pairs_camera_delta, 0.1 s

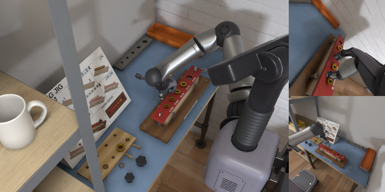R 94 -10 1337, 0 67 75, 69 -54 48, 46, tips 13 10 105, 20 69 105, 6 69 105, -8 34 55. Base. Camera 1113, 0 -67 -74

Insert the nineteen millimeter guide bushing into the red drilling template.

position x=-51 y=+49 z=-30 rotation rx=-0.5 ry=-4.0 rz=-4.4 grip=+1 thumb thumb_x=+0 thumb_y=+0 thumb_z=+0 index index_x=+0 index_y=+0 index_z=+0 middle middle_x=+0 middle_y=+0 middle_z=+0 ring ring_x=+0 ring_y=+0 ring_z=+0
